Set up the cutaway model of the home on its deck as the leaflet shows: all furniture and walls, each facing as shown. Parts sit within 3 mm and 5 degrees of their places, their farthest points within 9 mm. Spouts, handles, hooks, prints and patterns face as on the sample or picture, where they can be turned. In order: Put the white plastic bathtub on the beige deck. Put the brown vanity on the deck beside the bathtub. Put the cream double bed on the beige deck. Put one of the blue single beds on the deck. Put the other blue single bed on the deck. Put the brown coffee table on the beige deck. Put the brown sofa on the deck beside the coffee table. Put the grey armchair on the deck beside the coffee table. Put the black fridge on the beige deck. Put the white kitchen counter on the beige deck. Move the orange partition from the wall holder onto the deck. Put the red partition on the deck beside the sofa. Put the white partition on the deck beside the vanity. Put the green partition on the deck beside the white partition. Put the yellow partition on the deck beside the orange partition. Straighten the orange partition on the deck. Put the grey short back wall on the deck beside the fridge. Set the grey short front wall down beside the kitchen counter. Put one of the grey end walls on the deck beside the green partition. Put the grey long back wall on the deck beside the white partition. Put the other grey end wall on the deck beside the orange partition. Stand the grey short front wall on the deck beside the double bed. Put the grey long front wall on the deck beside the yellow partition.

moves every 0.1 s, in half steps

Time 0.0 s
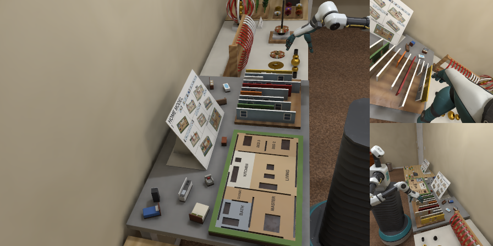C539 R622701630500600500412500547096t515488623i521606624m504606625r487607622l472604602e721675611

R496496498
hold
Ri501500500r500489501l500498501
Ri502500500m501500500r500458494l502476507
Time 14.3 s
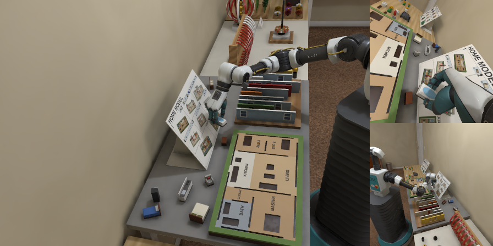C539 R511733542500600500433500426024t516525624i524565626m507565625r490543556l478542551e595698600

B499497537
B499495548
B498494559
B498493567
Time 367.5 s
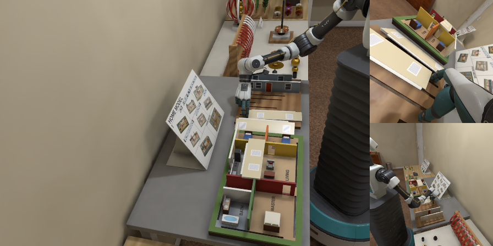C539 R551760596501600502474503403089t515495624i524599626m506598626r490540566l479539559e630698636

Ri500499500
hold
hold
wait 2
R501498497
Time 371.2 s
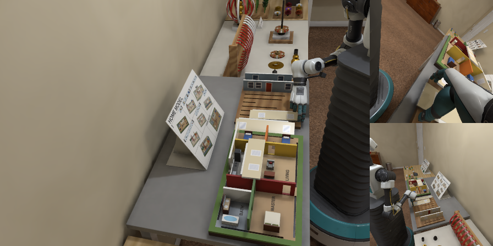C539 R613757571499600500477500403088t515495624i524598626m506598626r490540566l479539559e687709629

R499508498499500498500
R499516498
R498516501
R499512498
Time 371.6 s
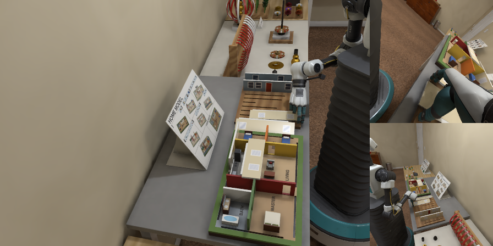C539 R612760572500600500477500403088t515495624i524598626m506598626r490540566l479539559e687709629

hold
hold
hold
Rt500512500i500489500m500489500
R501498497500502500500
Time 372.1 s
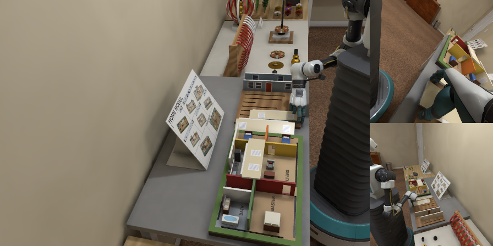C539 R613760571500600499477500403075t515502625i524591626m506592626r490540566l479539559e687709629

Rt500511500i500490500m500489500
Rt500502500i500499500m500499500
Rt501506500i500498500m500498499r500501498l500501499
Rt501511500i499496500m500496499r500500497l501500497
Rt501512500m500495499l501500497
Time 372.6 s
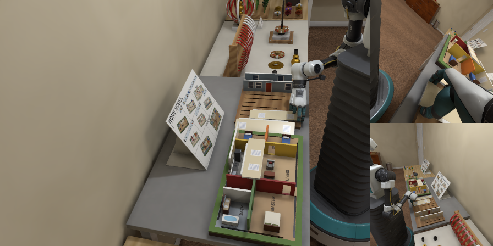C539 R613760571500600499476499403066t515507625i523588626m506588625r490540564l479539557e687709629

Rt500513500i500493500m500492500r500500497l501500497
Ri500492500r500500497
Rm500492499r500500497l500500498
Rm500493499r500500497l500500498
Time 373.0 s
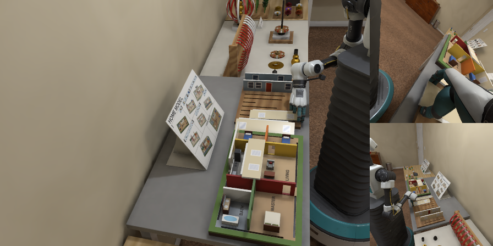C539 R613760571500600499476500403065t515506625i524587626m506587625r491540560l479539554e687709629

hold
Ri500494500r499501497l500501498
R499500506
R501500519
R498498533i499494500r500501499l500501499
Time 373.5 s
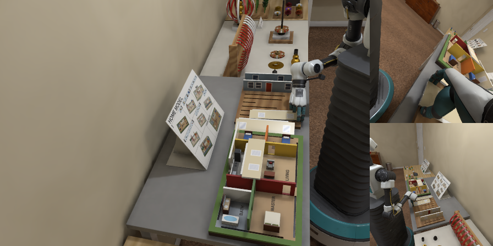C539 R613760573500600499476499403066t514506625i524587626m506587625r490541557l479540552e686708632

R495498545
R485498549
R477498548t502513499r500502499l500501499
R471498542500502500500
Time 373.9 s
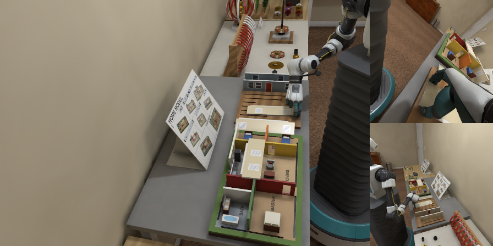C539 R610760583500600499476500403066t514507625i524587626m506587625r490542556l478541551e680700649

R467498540
R466500538500502500500
R464498539
R463498538
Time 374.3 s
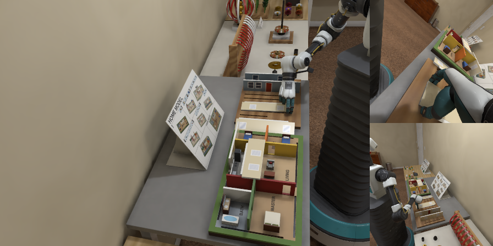C539 R603760592500600499475499403066t515507624i524587626m506587625r490543556l478542550e669691661

R460498537
R460500533500502500500
R456498531
R455498526
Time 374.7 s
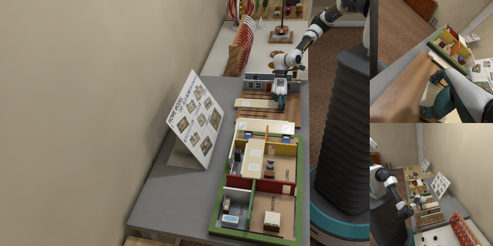C539 R595760599500600499475499403066t516506624i524587626m506587625r490543556l478542550e659683667

R452498526
R453500523
R451498524
R453498523
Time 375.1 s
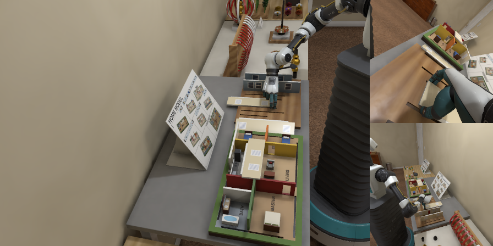C539 R585760605500600499475499403066t516506624i524587626m506587625r490543556l478542550e651681668

R452500521
R453498520t499513500
R458498520
R467498516
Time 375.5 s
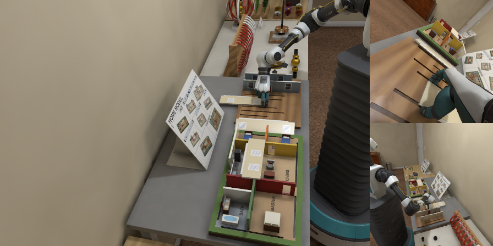C539 R576760610500600499475499403066t515506624i524587626m506587625r490543556l478542550e646681666

hold
R497500499
hold
hold
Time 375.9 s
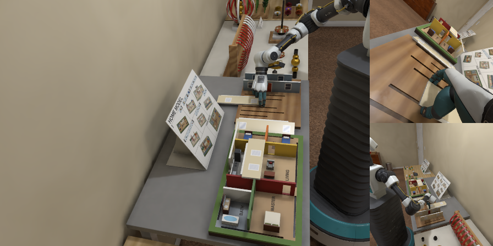C539 R574760611500600499475499403066t515506624i524587626m506587625r490543556l478542550e645681665

Rt500507500i500497500m500497500
Rt501500500i501500500m500499500
Rt500498500i500502500m500502500
Rt500496500i500504500m500504500
Rt500490500i499511500m500512500r500499502l500499501
R499498498t500486499m500517500r500497503l501498505
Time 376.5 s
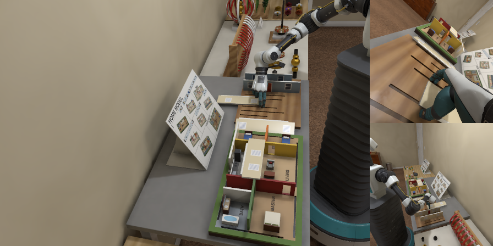C539 R574760611500600499475499403082t515498625i523596626m506594625r490542557l478541551e645681665

R493490500t500487499i500508500m500510500r500499505l500499504
R480480502t500496500m500509500r500499503l500500504
R451482510t500501501i500502500r500500502l501499504
R428490519t500503501m500499500r500500502
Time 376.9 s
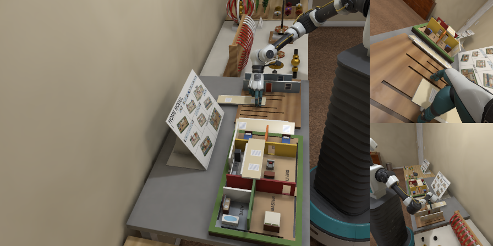C539 R567758613500600499474499403096t515490624i524601626m506603625r490541561l479540557e642681664

R414494523r500500502l501499503
R411496523503500501500r500500502
R409496524r500500502
R414494523r500500502
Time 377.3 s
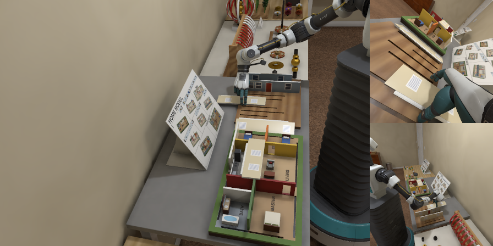C539 R549758618500600500475500403094t515492624i523601626m506601625r490541564l479539559e630687652

R427494521r500500502
R447496515501498502500
R471496508
hold
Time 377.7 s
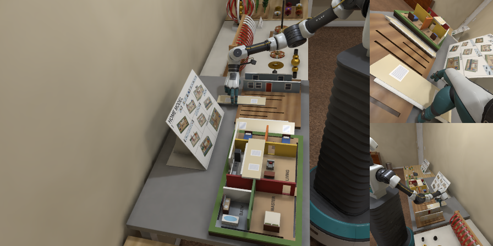C539 R539758621500600500476500403094t515492624i523601626m506601625r490541565l479539559e619687641

hold
hold
hold
hold
R506496501
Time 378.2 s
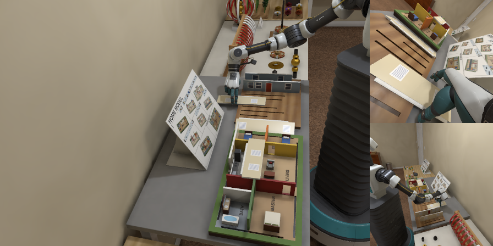C539 R539758621500600500475500403094t515492624i523601626m506601625r490541565l479539559e619687641

R506494501
hold
hold
hold
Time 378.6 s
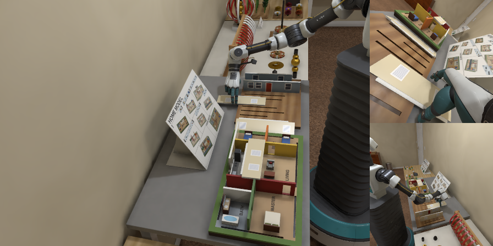C539 R540757621500600500475500403094t515492624i523601626m506601625r490541565l479539559e619687642

R502506499
R501516497501502497500
R502518496
R503514498500500500500
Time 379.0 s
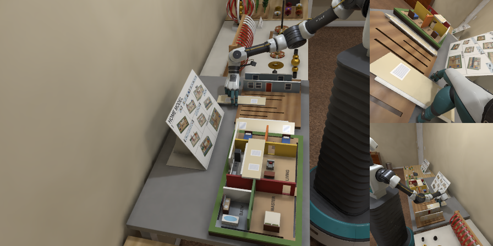C539 R539761621501600500475500403094t515492624i523601626m506601625r490541565l479539559e618688639

hold
hold
hold
Rt500505500i500496500m500495500
hold
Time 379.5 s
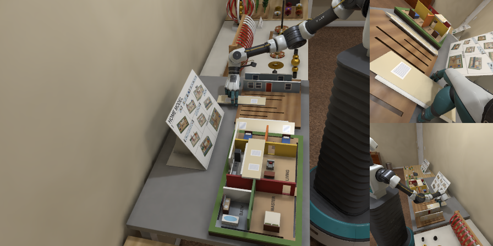C539 R540761621500600500475500403088t515495625i523598626m506599625r490541565l479539559e618688638

Rt500504500i500496500m500495500
Rt500504500i500497500m500495500
Rt500504500i500497500m500495500
Rt500504500i500497500m500495500
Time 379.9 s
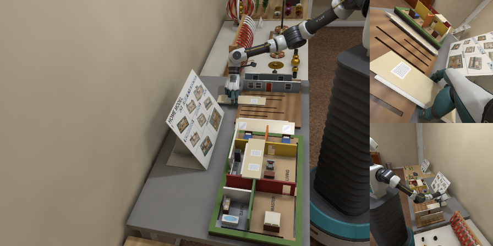C539 R539761621500600500475500403078t515500625i523594626m506593625r490541565l479539559e618688638

Rt500504500i500497500m500495500
Rt500504500i500497500m501500500
Rt500499500i500497500m500501500
Rt499500500i500502500m500499500
Rt500510500i500497500m500494499r500500499l500500499
Rl500499496
hold
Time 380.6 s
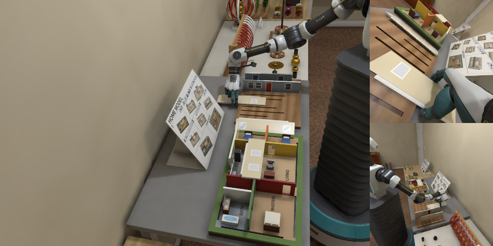C539 R540762621500600500475500403074t515503624i523592626m507591625r490541565l479539558e618688638

Rm500495500l501499497
hold
hold
Rl500500499
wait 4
R502484499
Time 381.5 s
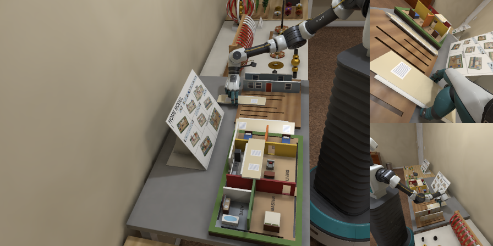C539 R540762621500600500475500403074t515503624i523592625m507591625r490541564l479538554e618688638

R502472499
R503460498
R503458498
R504468499
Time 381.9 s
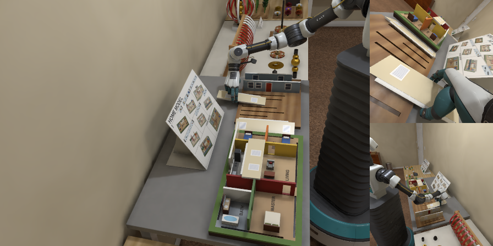C539 R539755621500600500475500403074t515503624i523592625m507591625r490541564l479538554e619686643

hold
hold
hold
hold
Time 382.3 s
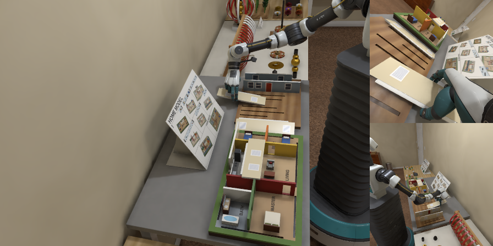C539 R540754621500600500475500403074t515503624i523592625m507591625r490541564l479538554e620686644

R502506499
R502518499
R502526499
R501524497
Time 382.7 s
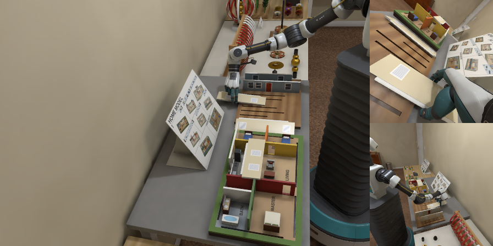C539 R539759621500600500475500403074t515503624i523592625m507591625r490541564l479538554e619687641

R502518496
R503512498
hold
hold
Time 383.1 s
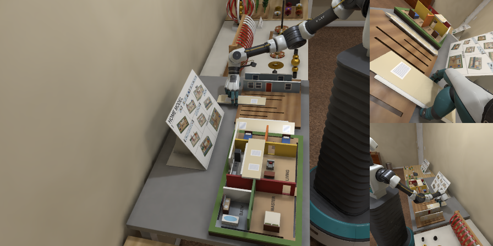C539 R539761621500600500475500403074t515503624i523592625m507591625r490541564l479538554e618688638

hold
Rt500505500i500498500m500498500r500500501l500501505
R502496499t500517500i500492501m500492500r500500499l500501503
Rt501528498i499487501m499486499r500500497l500502500
Rt502532497i499485500m499484498l501501497
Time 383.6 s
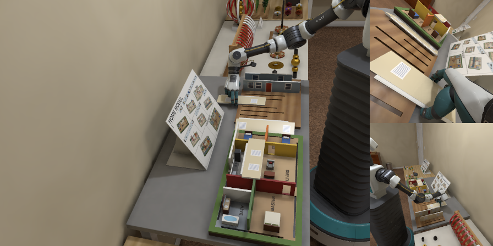C539 R539761621500600500475500403072t515504624i523591626m506591625r490541563l479540556e617688638

Ri499485500r500500497
Rr499500497l500500498
Rm500485498l500500498
Rr500500497l500500498
hold
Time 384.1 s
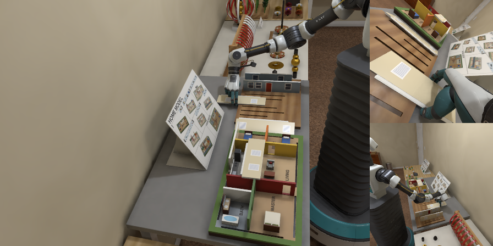C539 R539761621500600500475500403072t515504624i523591626m506591625r490540559l479540553e617688638

Rr500501498l500501498
hold
Rr500501499l501498502
Rl501498502
Rl501498502
hold
Rl501500501
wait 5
R502484499
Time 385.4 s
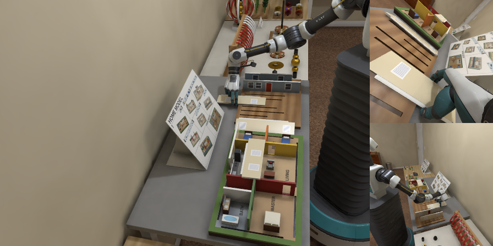C539 R539761621500600500475500403072t515504624i523591626m506591625r490542557l480538554e617688638

R502472499
R503460498
R503458498
R503468498499500498500
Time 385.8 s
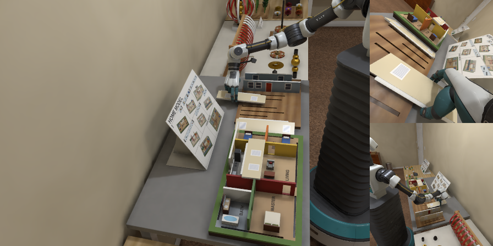C539 R539755621500600500475500403072t515504624i523591626m506591625r490542557l480538554e619686642

hold
R502494499
hold
hold
hold
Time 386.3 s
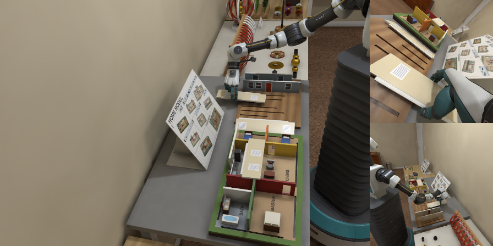C539 R539754621501600500475500403072t515504624i523591626m506591625r490542557l480538554e619686643

R503476498
R506456498500498500500
R519434499500488500500
R535428498502476499500
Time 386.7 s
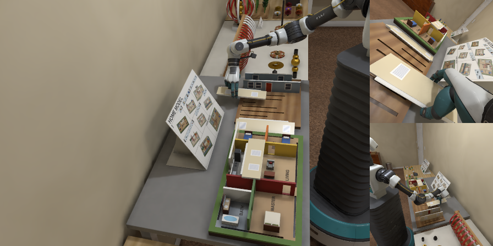C539 R540747621501600500478500402072t515504624i523591626m506591625r490542557l480538554e621683648

R546438500501466497500
R553460502499462496500
R555474506499460496500
R555478508501460497500
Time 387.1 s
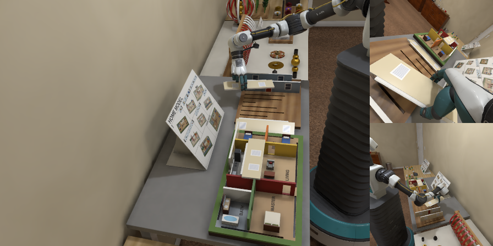C539 R550738622503600501503501400072t515504624i523591626m506591625r490542557l480538554e623677655

R554480511502458496500
R553480517502458496500
R551480518502460496500
R548478520501460497500
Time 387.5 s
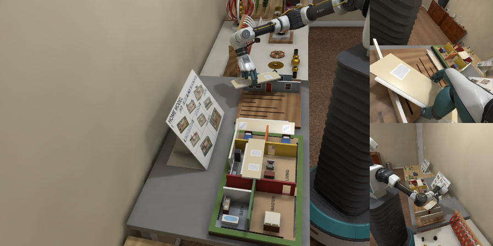C539 R561735625504600503532502405072t515504624i523591626m506591625r490542557l480538554e624672660

R546480524501460497500
R544480525502460496500
R541480528502460496500
R537482528503462498500
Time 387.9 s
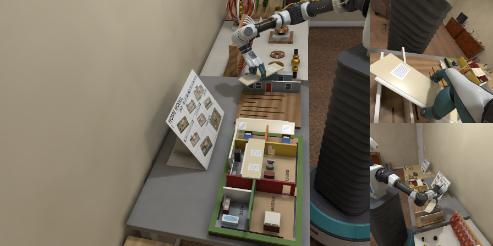C539 R569731630504600505558502418072t515504624i523591626m506591625r490542557l480538554e625667664

R530484523502470499500
R521486517502480499500
R510490508502490499500
hold
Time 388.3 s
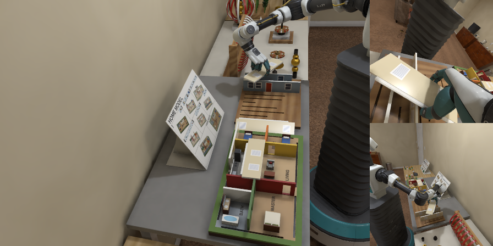C539 R574729634504600507570502429072t515504624i523591626m506591625r490542557l480538554e626663667

hold
hold
hold
hold
B501502502
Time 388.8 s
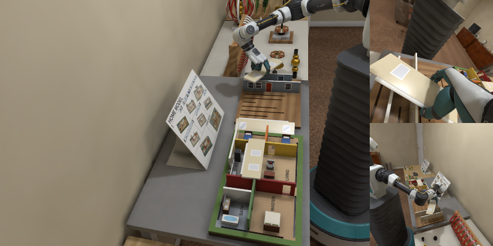C539 R574729634504600507570502429072t515504624i523591626m506591625r490542557l480538554e626663667

B505508507
B511516515
R502496492 B517525523
B522534532
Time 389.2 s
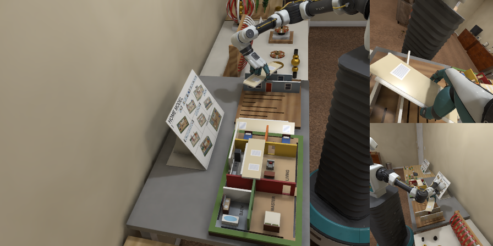C539 R570729620504600507574502432072t515504624i523591626m506591625r490542557l480538554e621663657

B527542538
B530547543
B533552548
B535556552
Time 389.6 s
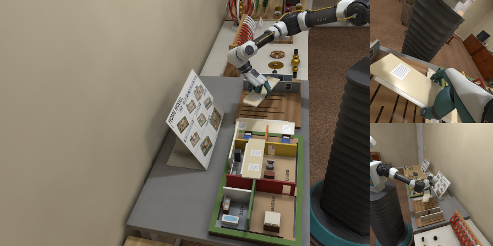C539 R563729578503600507582502443072t515504624i523591626m506591625r490542557l480538554e609663625

B536559555
B536559555
B536559555
B535557552
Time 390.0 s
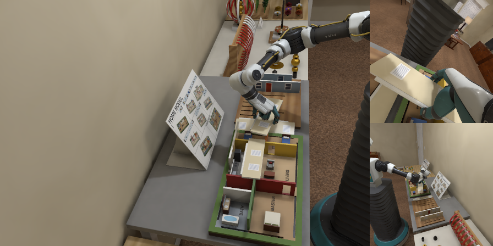C539 R562729528502600508590502457072t515504624i523591626m506591625r490542557l480538554e600663582

B534555550
B532551547
B528545542
B524537535
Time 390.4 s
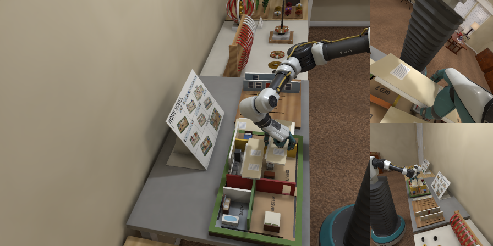C539 R567729486501600508595502469072t515504624i523591626m506591625r490542557l480538554e598663544

B520530528
B514521520
B508512512
hold
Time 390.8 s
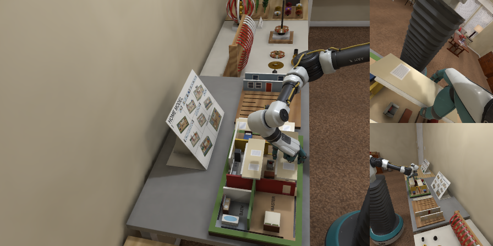C539 R570729470500600508597502474072t515504624i523591626m506591625r490542557l480538554e599663526

hold
hold
hold
hold
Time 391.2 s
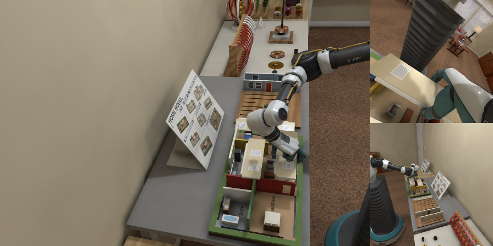C539 R570729472500600508596502474072t515504624i523591626m506591625r490542557l480538554e599663526

hold
hold
hold
hold
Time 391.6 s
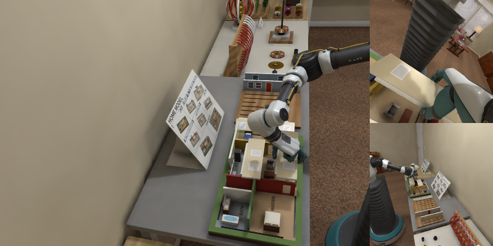C539 R570729471500600508597502474072t515504624i523591626m506591625r490542557l480538554e599663526

R497506502
R495514503
R496520501
R497518499
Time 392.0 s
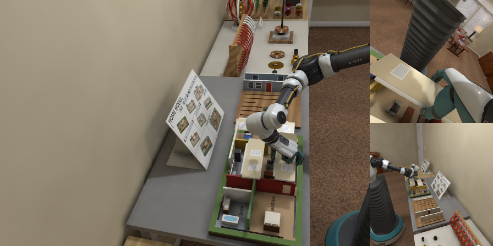C539 R569733472500600508596502474072t515504624i523591626m506591625r490542557l480538554e600667524

R500510500
hold
hold
hold
R502508499
